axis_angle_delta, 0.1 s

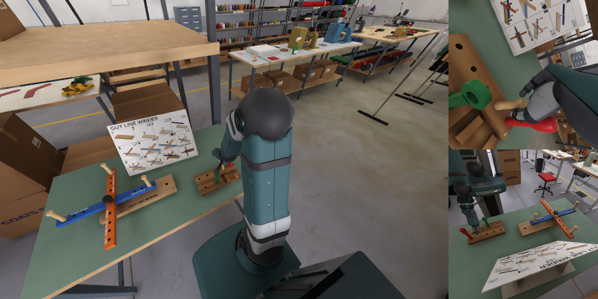R 495 -76 96, 7 -30 -95, 97 22 0, 17, tips 15 24 125, 15 70 125, 7 43 74. Base. Head -25 47. Camera 12 139 753, 62 -29 -73, -43 -90 0

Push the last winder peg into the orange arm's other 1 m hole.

position: 0.1 -0.3 -1.2; rotation: 0.28 -0.27 -0.92 0.3; gripper: 1.8; thumb: 0.0 0.0 0.0; index: 0.0 -0.1 0.0; middle: 0.0 0.0 0.0
base: 0.0 0.0 0.0
head: 0.1 0.0
